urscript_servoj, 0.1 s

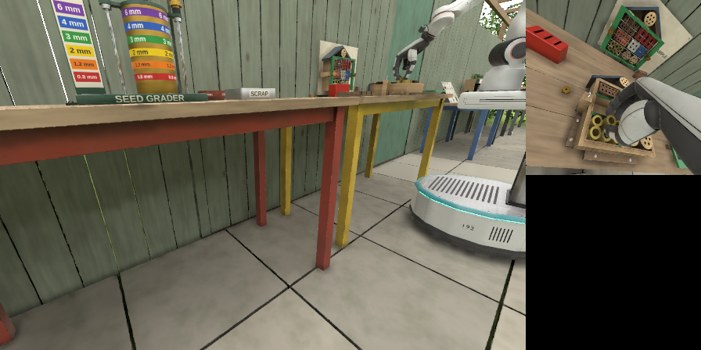R joints -35 -14 135 -60 50 72, 467 162 904, 3 1 -100, 94 -33 2, 20, tips 21 46 177, 34 87 178, 9 87 178, -14 61 80, -31 59 72. Torso joints 399. Base. Camera -13 1714 807, 70 -63 -33, -68 -74 -2
servoj([-0.6039, -0.2425, 2.3615, -1.0390, 0.8780, 1.2514])
rq_move(218)
set_thumb([0.021, 0.046, 0.177])
set_index([0.034, 0.087, 0.178])
set_middle([0.009, 0.087, 0.178])
set_ring([-0.014, 0.061, 0.080])
set_little([-0.031, 0.059, 0.072])
set_torso([0.399])
set_base([0.000, 0.000, 0.0000])

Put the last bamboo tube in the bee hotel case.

servoj([-0.6007, -0.2536, 2.3510, -1.0267, 0.8935, 1.2222])
rq_move(214)
set_thumb([0.021, 0.045, 0.177])
set_index([0.034, 0.089, 0.178])
set_middle([0.009, 0.088, 0.178])
set_ring([-0.014, 0.060, 0.080])
set_little([-0.030, 0.059, 0.073])
